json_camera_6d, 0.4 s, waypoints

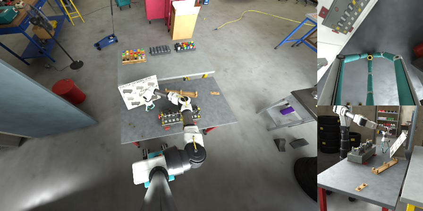R -107 36 1247, 0 45 89, 57 73 -38, 20, tips 0 -16 199, 14 8 199, -15 8 199. Base. Camera 1138, 0 -46 -89
{"arm": {"position": [-0.107, 0.036, 1.247], "rotation": [0.825, -0.504, 0.255, 0.565, 0.734, -0.377], "gripper": 0.020, "thumb": [0.000, -0.016, 0.199], "index": [0.014, 0.008, 0.199], "middle": [-0.015, 0.008, 0.199]}, "base": [0.000, 0.000, 0.000]}

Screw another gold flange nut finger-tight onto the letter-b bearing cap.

{"arm": {"position": [-0.103, 0.032, 1.239], "rotation": [0.810, -0.523, 0.266, 0.587, 0.720, -0.370], "gripper": 0.000, "thumb": [0.000, -0.015, 0.199], "index": [0.011, 0.007, 0.200], "middle": [-0.013, 0.008, 0.199]}, "base": [0.000, 0.000, 0.000]}
